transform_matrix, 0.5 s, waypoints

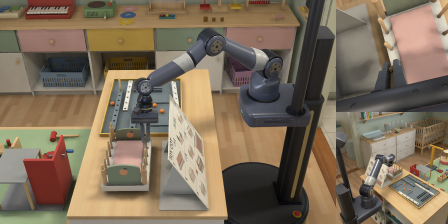R 631 362 143, 0 42 -91, 100 -1 -1, 9. Base. Camera 522 1645 1196, 1 -81 -58, -100 1 -2
matrix: 0.012 1.000 0.000 0.631 0.908 -0.011 0.419 0.362 0.418 -0.005 -0.908 0.143; gripper: 0.009
base: 0.000 0.000 0.000

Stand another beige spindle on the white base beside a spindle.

matrix: 0.012 1.000 0.000 0.630 0.908 -0.011 0.419 0.360 0.419 -0.005 -0.908 0.139; gripper: 0.000
